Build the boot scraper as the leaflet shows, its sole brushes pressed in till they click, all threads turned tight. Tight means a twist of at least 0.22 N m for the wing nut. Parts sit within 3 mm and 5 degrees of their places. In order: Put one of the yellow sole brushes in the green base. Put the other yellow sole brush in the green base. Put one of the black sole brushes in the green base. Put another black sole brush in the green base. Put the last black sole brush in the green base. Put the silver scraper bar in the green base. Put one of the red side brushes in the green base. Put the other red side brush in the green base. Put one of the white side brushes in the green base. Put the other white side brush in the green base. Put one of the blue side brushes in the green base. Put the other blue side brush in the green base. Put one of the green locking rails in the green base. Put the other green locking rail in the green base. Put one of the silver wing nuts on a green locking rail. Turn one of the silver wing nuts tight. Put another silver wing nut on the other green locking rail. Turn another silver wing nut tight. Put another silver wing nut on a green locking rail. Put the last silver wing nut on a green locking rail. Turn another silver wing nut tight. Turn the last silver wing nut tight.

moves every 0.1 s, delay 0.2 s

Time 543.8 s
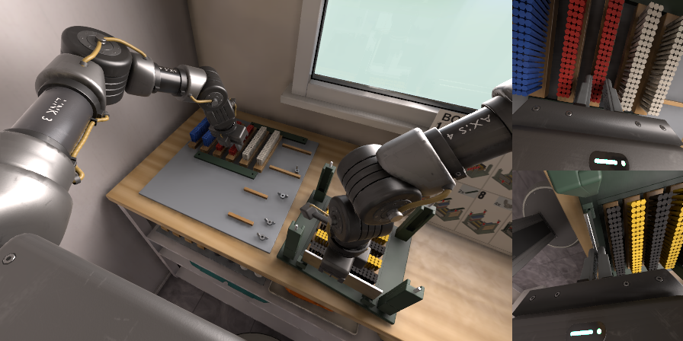C549 R544633300504600498552500586005e583517301 L484644409514594531591500458020e432546356

R498501500
R497501501500500500500e502506502
R497502501500500502500e509509501
R499502502502500503500e514510500
R499502501502500503500e512508500
R500502500
hold
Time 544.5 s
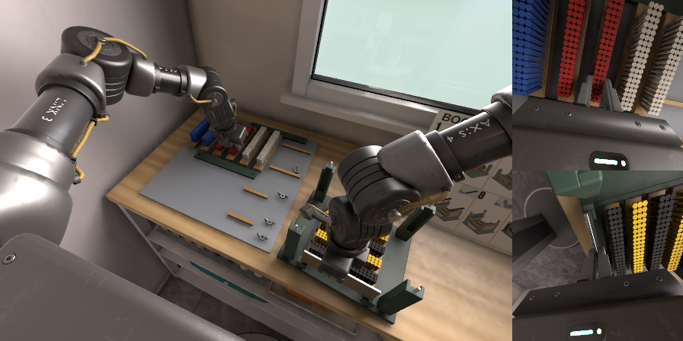C549 R544634300502600498552500585005e585520302 L484645409514594531591500458020e432546356

hold
hold
R500498500500500500500
R500495500499500499500
R501492500498500497500
R501492500498500496500
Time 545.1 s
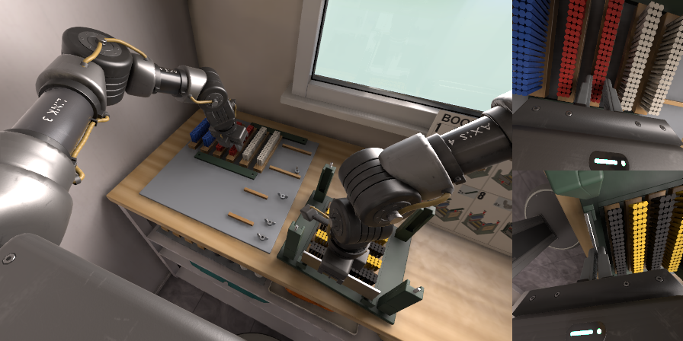C549 R544635300502600499552500586005e586522302 L484645409514594531591500458020e432546356

hold
R501500499
R501501497
R500501497
R499500498
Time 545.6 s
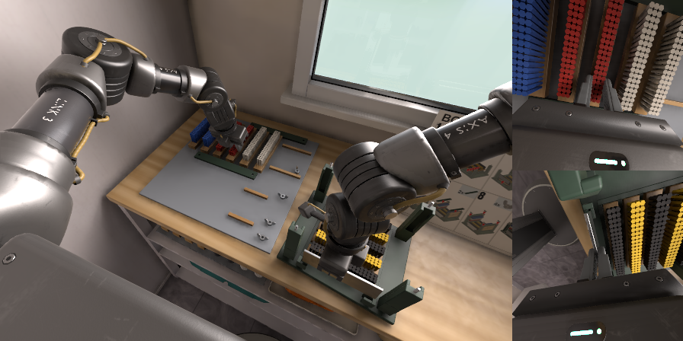C549 R544633300505600497552500586005e584520302 L484645409514594531591500457020e432546356

hold
R500499501
R502499503
R502499503
R501500502
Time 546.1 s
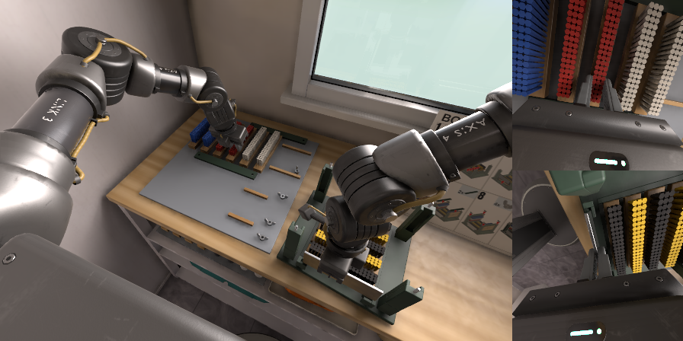C549 R544633300505600497552500585005e584520302 L484645409514594531591500458020e432546356

R498500502
R496501501501500500500
R497501501502500502500
R499501499503500504500
R499500499
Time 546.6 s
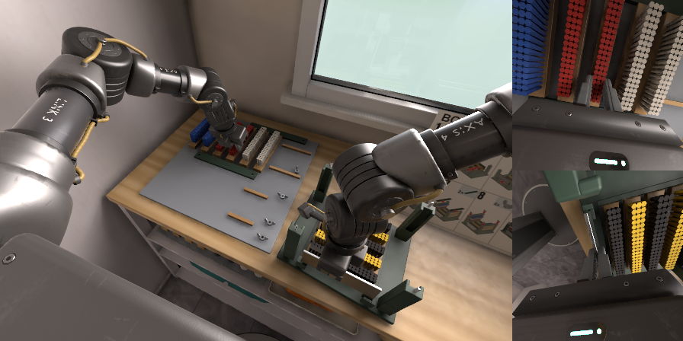C549 R544634301505600497552500586005e584521302 L484645409514594531591500458020e432546356

R498499498501500502500
R497499498
R498499499
R499499501
R501500504
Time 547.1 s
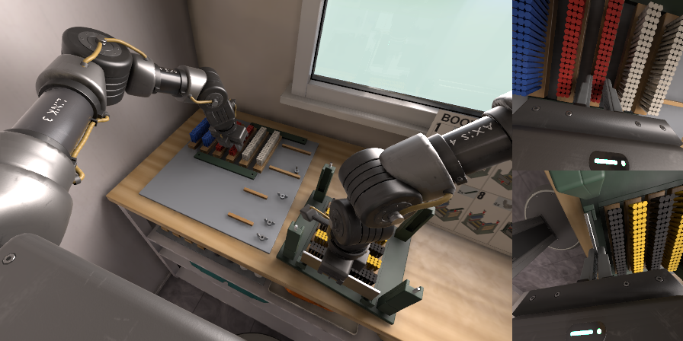C549 R543634300501600500552499586005e586522302 L484645409514594531591500458020e432546356

R501500504500500501500
hold
R500500501
R499501499
hold
